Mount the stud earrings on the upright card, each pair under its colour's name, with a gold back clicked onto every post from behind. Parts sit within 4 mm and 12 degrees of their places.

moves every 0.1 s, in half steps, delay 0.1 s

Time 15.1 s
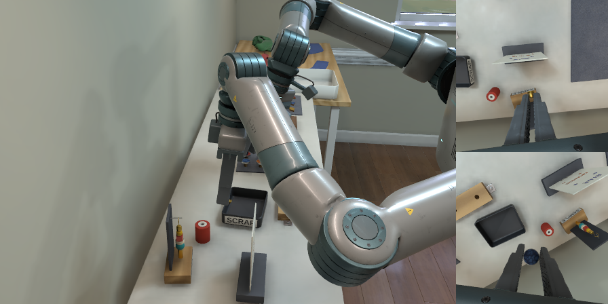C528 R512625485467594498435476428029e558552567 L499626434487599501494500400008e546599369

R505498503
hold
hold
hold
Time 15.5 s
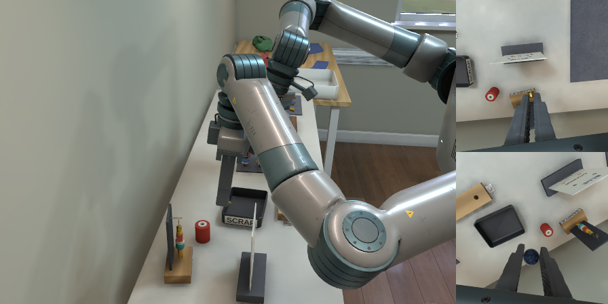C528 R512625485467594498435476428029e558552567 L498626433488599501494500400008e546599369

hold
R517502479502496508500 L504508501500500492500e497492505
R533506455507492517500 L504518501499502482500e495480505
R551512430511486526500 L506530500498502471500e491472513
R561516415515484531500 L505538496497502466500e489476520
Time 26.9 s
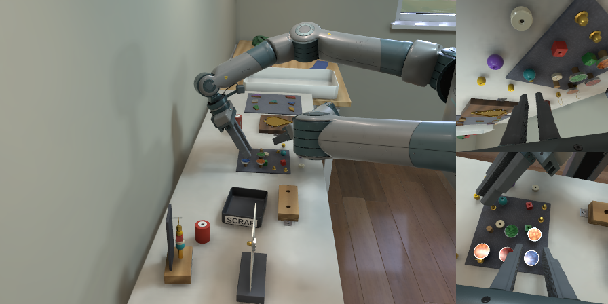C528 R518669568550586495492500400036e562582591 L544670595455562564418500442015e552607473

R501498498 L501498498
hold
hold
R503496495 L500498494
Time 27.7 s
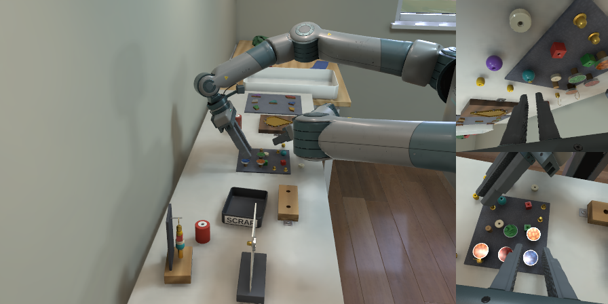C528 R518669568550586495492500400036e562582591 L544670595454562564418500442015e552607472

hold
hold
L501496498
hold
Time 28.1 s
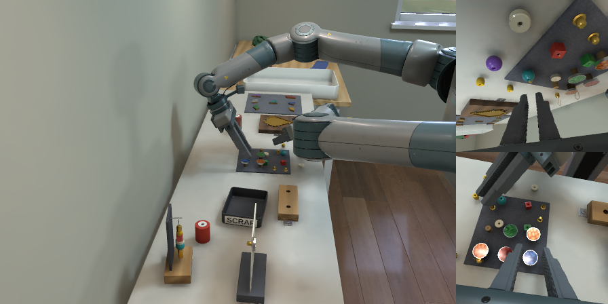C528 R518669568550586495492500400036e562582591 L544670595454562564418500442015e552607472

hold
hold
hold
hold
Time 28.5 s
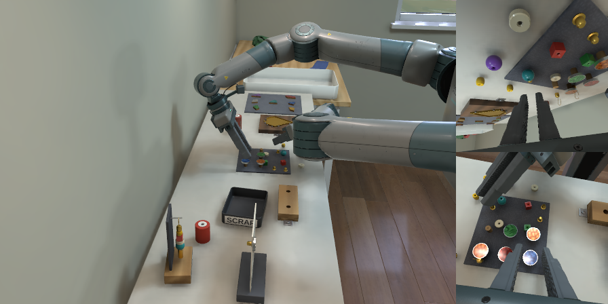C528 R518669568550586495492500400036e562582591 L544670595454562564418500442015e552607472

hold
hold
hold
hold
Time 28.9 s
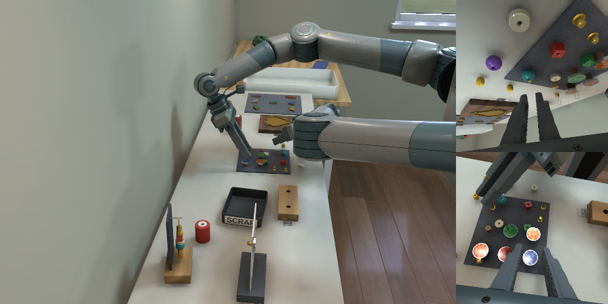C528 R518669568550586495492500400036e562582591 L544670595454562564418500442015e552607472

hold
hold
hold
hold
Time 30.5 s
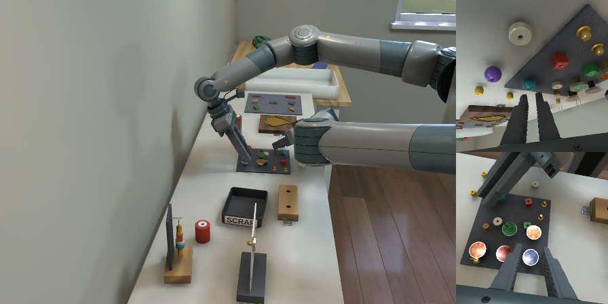C528 R518673568550586495491500400036e562584590 L544675594454562564418500442015e553610472

R501506498
hold
hold
L501498498
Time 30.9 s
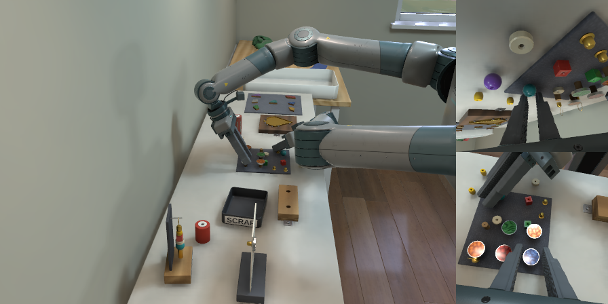C528 R518675568550586495492500400036e562585590 L544677594454561564418500442015e553612472

hold
hold
hold
hold
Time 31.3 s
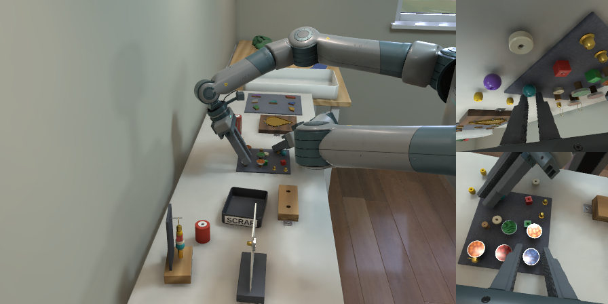C528 R518675568550586495492500400036e562585590 L544677594454562564418500442015e553612472

hold
hold
hold
hold
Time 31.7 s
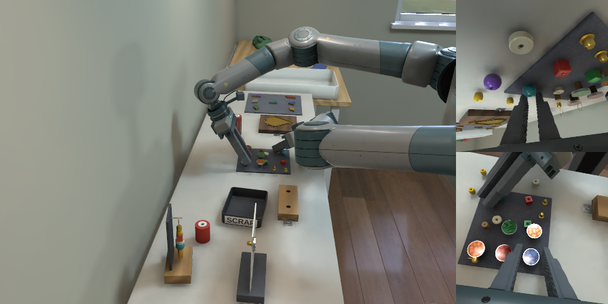C528 R518675568550586495492500400036e562585590 L544677594454562564418500442015e553612472

hold
hold
hold
R503496497501500502464 L501498498500500500485
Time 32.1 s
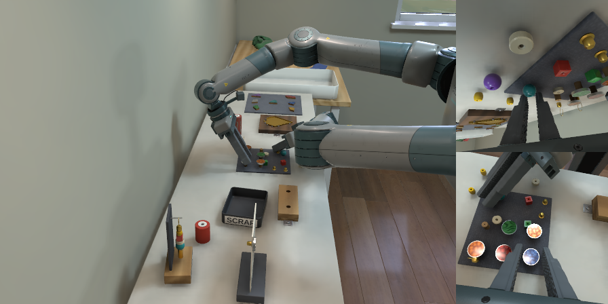C528 R518675568550586495492500400036e562585590 L544677594454562564418500442015e553612472

hold
hold
hold
L503496497
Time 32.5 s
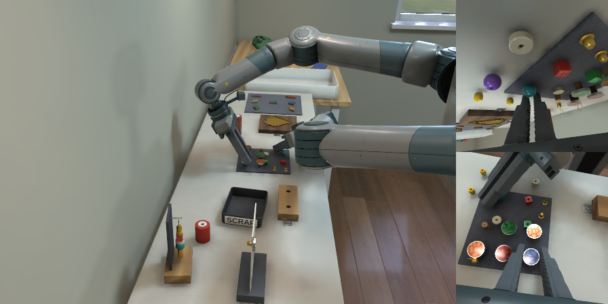C528 R518675568549587496492500400028e562585590 L544677594454562564418500442008e553612472

R501490498 L503486497e499490502
R502480499 L503474497e494476500
R502462499 L502452499
R504448499 L503432495
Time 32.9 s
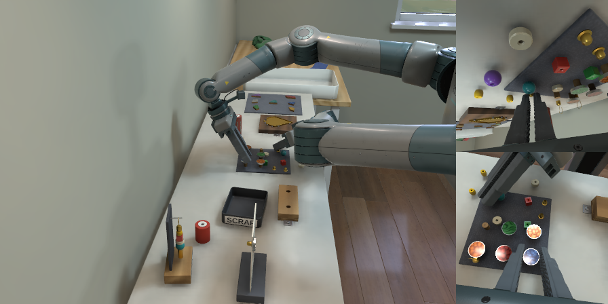C528 R518673568549587496492500400028e562584591 L544675594454562564418500442008e553611472

R507442494497500505500 L499418467498500499500
R510446491495498512500 L493412429495498497500e457432443
R511456489494496522500 L489418393492496494500e446424417
R515464486492492529500e550452559 L486424373489494491500e448422409
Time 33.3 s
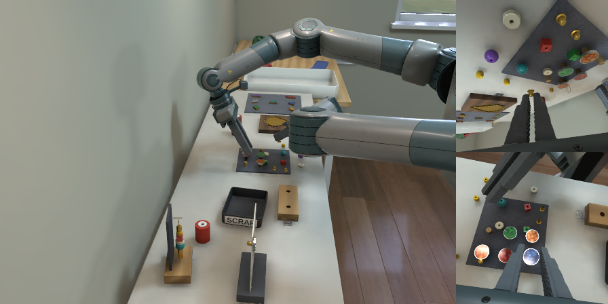C528 R518665567546589495492498400028e564579594 L543663588455563563419500442008e549603469

R517470481491490536500 L485436365484492488500e453424407
R520474476490488540500 L486442361482490486500
R521480469489488544500 L487448356479488483500e469422409
R521486463486486545500 L487452354476486482500
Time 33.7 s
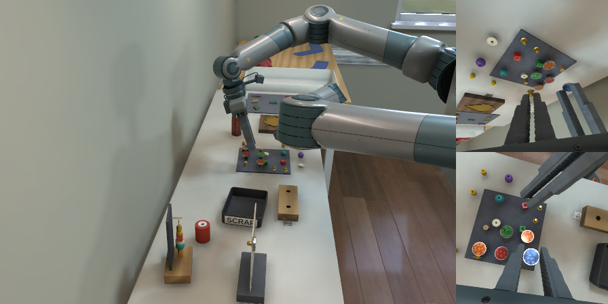C528 R521661564528596493499493400028e574571604 L541652567456570556421500438008e541590453

R519490455486486545500 L486454352475484478500
R519490447484488546500e564498557 L486454352473484476500
R515494436484488548500e558500550 L484456351472482475500
R515496425482490548500 L483458349472480473500
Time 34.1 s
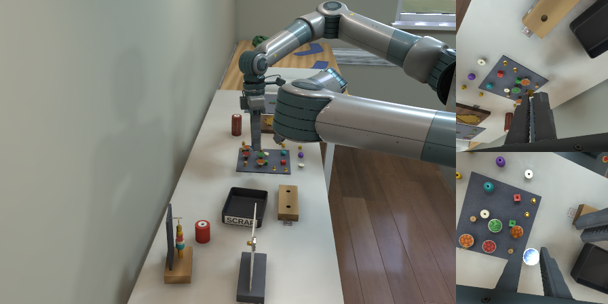C528 R524659558503599486509486401028e585569615 L538645544461582542427500432008e537578438

R515500413482492548500 L481460350471478471500
R514500401482494547500 L477462351471478469500
R513500382484500546500 L471464350472478466500e504460410
R513498366483504544500 L465468352471476464500
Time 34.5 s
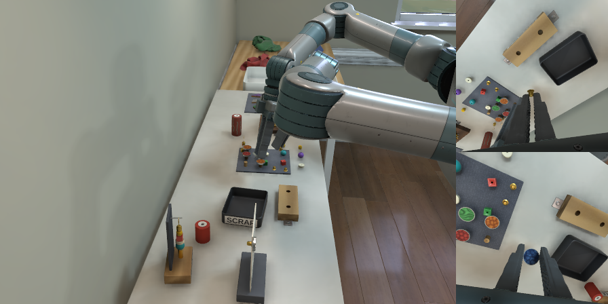C528 R525660544477595477518481403028e593571621 L535638520471592525435500424008e536569422

R511494352485508542500 L456478355473474462500
R508488348486512539500 L447488361473474462500
R504484349487516537500e406552424 L438502368475474461500
R503478352487520535500e397558404 L434510373477476461500
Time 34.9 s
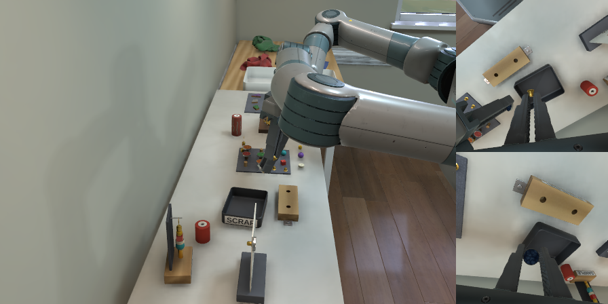C528 R527659521455585473518478404028e586576617 L527635497489599508446500416008e537565408

R501474352489522534500e387556384 L433520377479476462500
R501472352490524532500e381562356 L434526381479474462500
R503470354492524531500e385554331 L435532385481474462500
R504470356494526531500 L439536390483474461500
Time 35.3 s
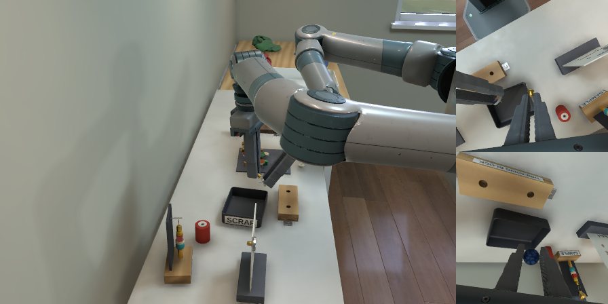C528 R527656497437574475510476404028e568585600 L516638478511599496459501409008e537569400

R506470357496526532500 L444538395485476461500
R507470359498526530500 L453540399485476461500
R507470359501526527500e439498266 L468538405486476458500
R503470362501524525500e461454264 L480538412486476458500e493544529
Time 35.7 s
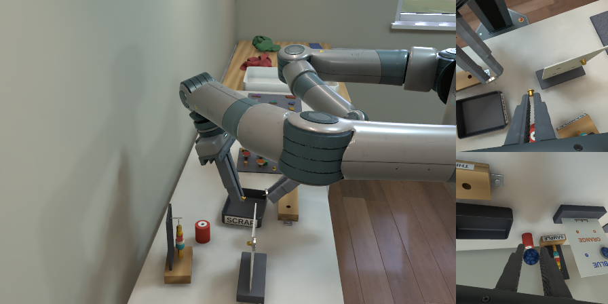C528 R527651474423562484500475403028e551593567 L506645461535593491472501404008e536577399

R497470362502524522500e482414262 L495534422489476461500e493534527
R494472365501520520500e505404279 L504528432492480465500e498520523
R492476388500514515500e515428330 L511520449495484474500e499514519
R492482419499508511500 L511512466497490482500e496512516
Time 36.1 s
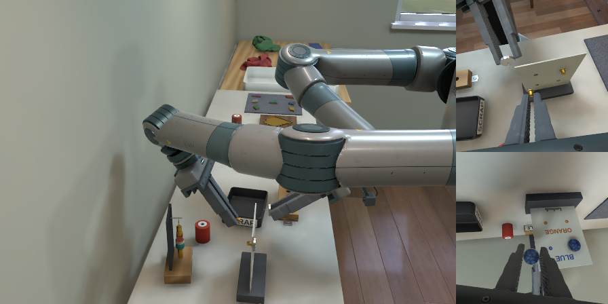C528 R526647452414552495491475404028e547583528 L505651448556583492485501401008e535583402

R494490456 L508504485497494490500e499506513
hold
L502500501
hold
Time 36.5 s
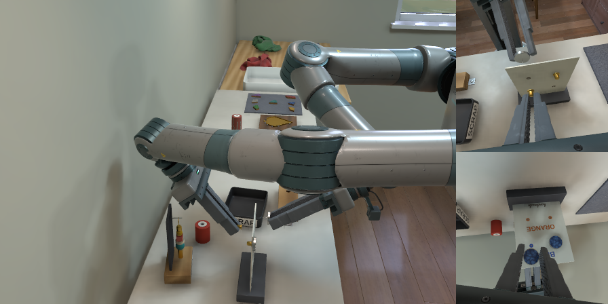C528 R525646444413549497489474404028e549578514 L506652445561579493489500401008e535583403

hold
L504498501
hold
hold
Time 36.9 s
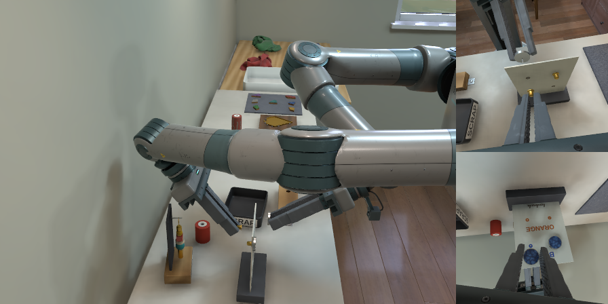C528 R525646443413549497489474404028e549578514 L506652444561579493489500401008e535583403

R504498507
R504498507
hold
hold
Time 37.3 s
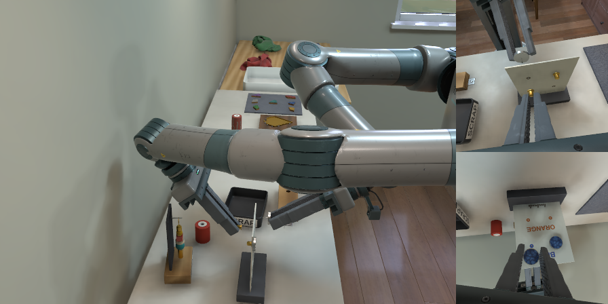C528 R525646444413549496489474404028e549578514 L506652445561579493489500401008e535583403

hold
hold
hold
hold
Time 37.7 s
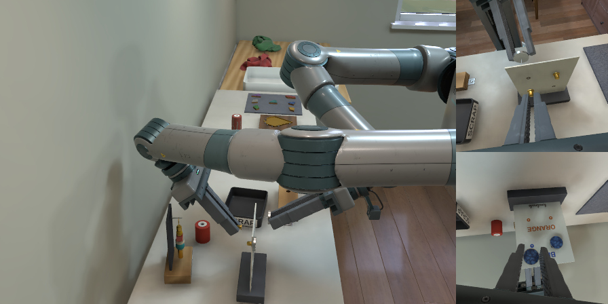C528 R525646444413549497489474404028e549578515 L506652445561579493489500401008e535583403

hold
hold
hold
hold
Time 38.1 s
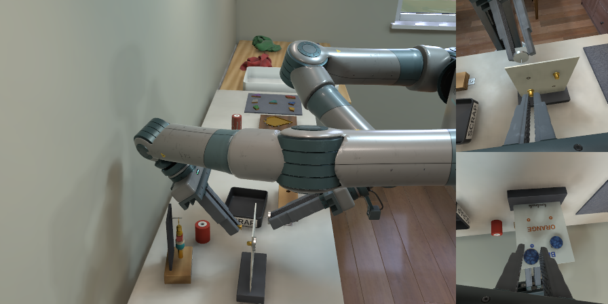C528 R525646444413549497489474404028e549578515 L506652445561579493489500401008e535583403

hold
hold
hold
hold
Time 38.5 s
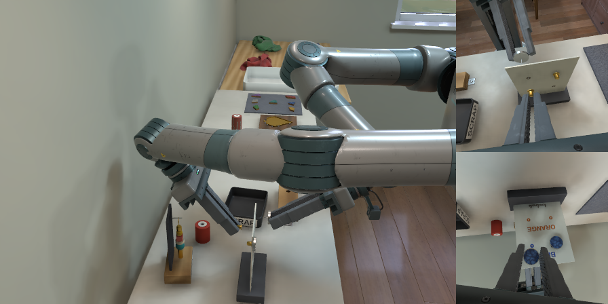C528 R525646444413549497489474404028e549578515 L506652445561579493489500401008e535583403

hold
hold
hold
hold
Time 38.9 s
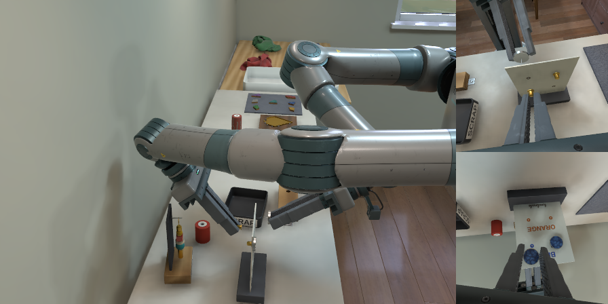C528 R525646444413549497489474404028e549578515 L506652445561579493489500401008e535583403

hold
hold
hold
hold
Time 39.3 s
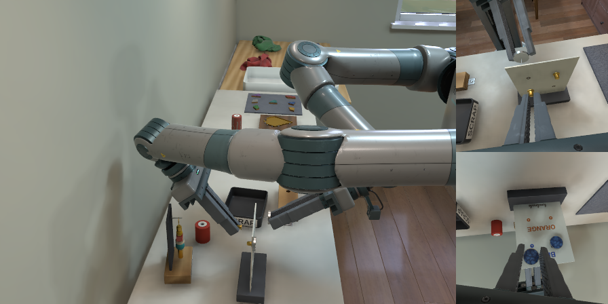C528 R525646444413549497489474404028e549578515 L506652445561579493489500401008e535583403

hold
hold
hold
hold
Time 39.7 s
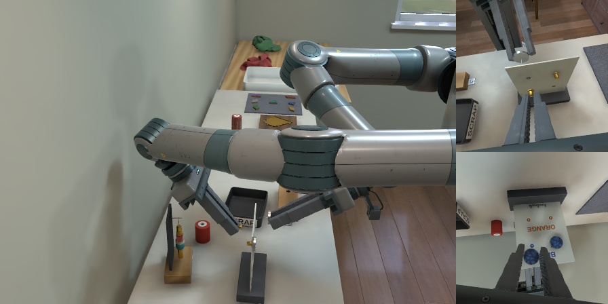C528 R525646444413549497489474404028e549578515 L506652445561579493489500401008e535583403

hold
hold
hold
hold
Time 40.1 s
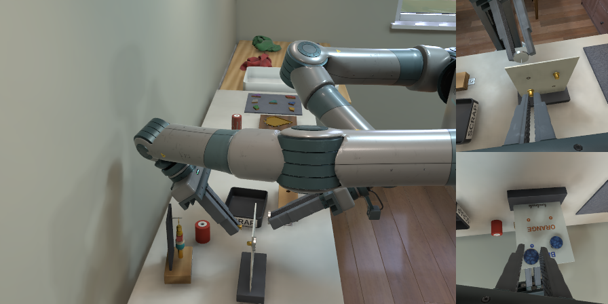C528 R525646444413549497489474404028e549578515 L506652445561579493489500401008e535583403

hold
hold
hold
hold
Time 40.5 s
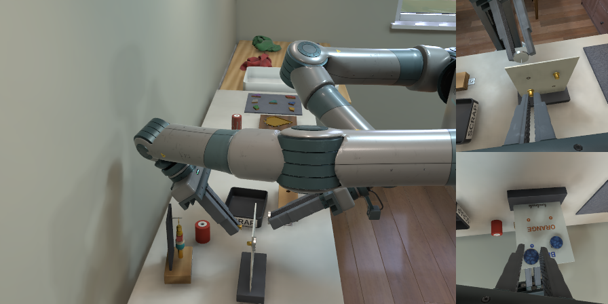C528 R525646444413549497489474404028e549578515 L506652445561579493489500401008e535583403

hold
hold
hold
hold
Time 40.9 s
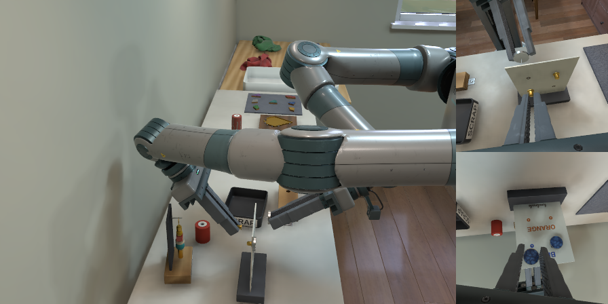C528 R525646444413549497489474404028e549578515 L506652445561579493489500401008e535583403

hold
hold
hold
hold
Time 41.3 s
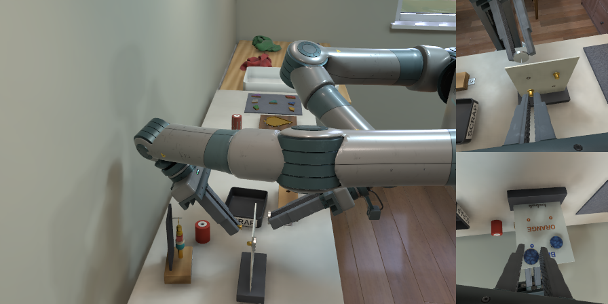C528 R525646444413549497489474404028e549578515 L506652445561579493489500401008e535583403

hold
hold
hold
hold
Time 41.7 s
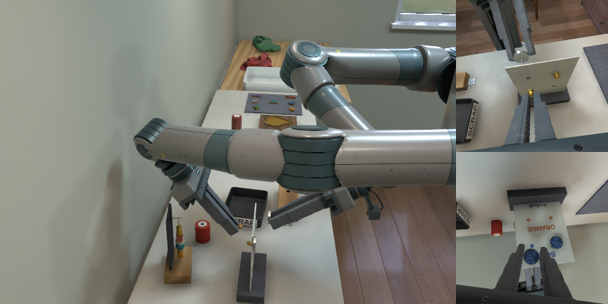C528 R525646444413549497489474404028e549578515 L506652445561579493489500401008e535583403

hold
R498510499 L504498501
R493522496 L506498500
R488530495 L508498500500498500500
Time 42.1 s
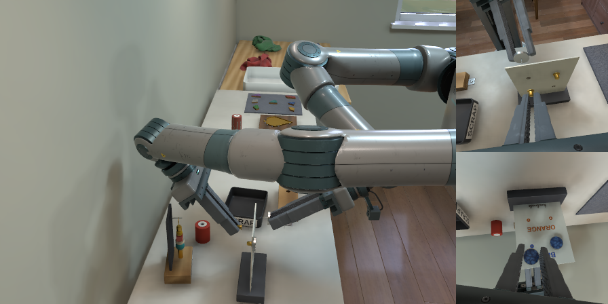C528 R525646444413549497489474404028e549578515 L506652444561579493489500401008e535583403

R488530495501498502500 L511498501
R489522497 L513498501
R494514500 L513496501
R494506502 L515496500
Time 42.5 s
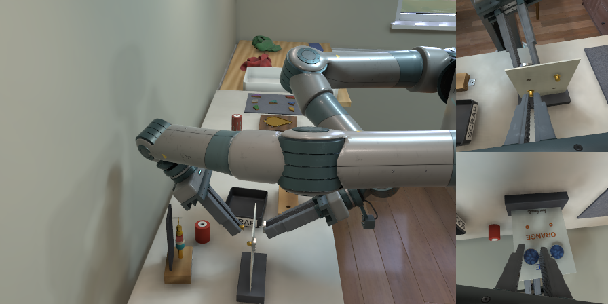C528 R522651443412548496490475404028e549581514 L507652444561579494489500401008e535583401

R494500502 L515496500
R492498502 L513498501
R492498502 L513498501
R490498503
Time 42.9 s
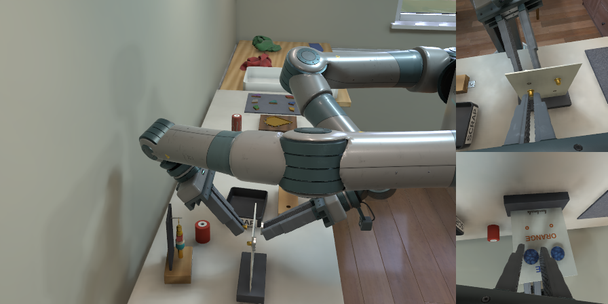C528 R521652443412548496490475404028e549582514 L509652444561579494489500401008e536583399

R490498503 L509498502
hold
hold
hold
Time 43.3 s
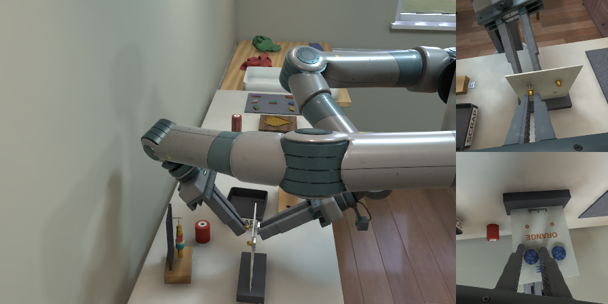C528 R519652443412548496490475404028e548581515 L510652444561579494490500401008e536583398

hold
hold
hold
L505498505
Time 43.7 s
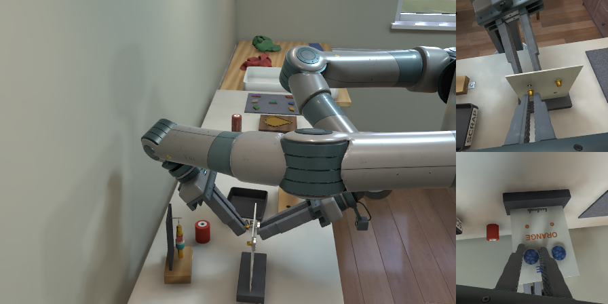C528 R519652443412548496490475404028e548581515 L510652444561579494490500401008e536583398

hold
hold
hold
hold
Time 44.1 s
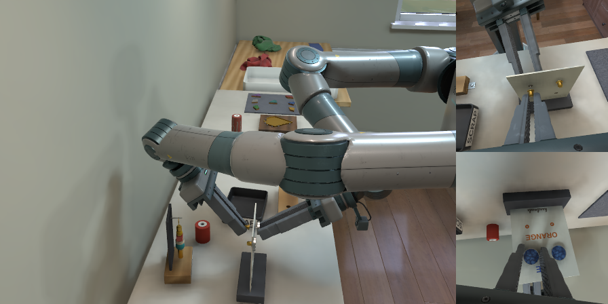C528 R519652443412548496490475404028e548581515 L510652445561579494489500401008e536583398

hold
hold
hold
R501498502 L504498501
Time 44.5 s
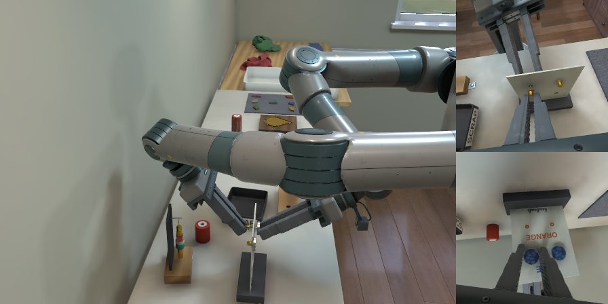C528 R519652443412548496490475404028e548581515 L510652445561579494490500401008e536583398

R499498502 L507498502
R497498503 L509498502
R497496503 L509498502
R497496503 L511498501
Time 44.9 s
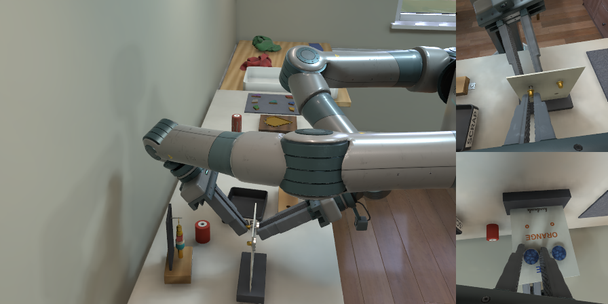C528 R519652443412548496490475404028e548581515 L510652445561579494489500401008e536582398

R497496503 L513498501
R495498504 L516496500
R492498502 L519498501
R492498502 L517498502
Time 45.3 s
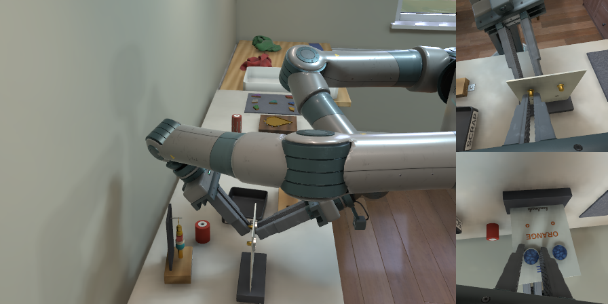C528 R518652443412548496490475404028e548581515 L512652444561579494490500401008e536582396

R490498503 L517498502
R488496503498500501500
R490496503
R495496504 L509498502
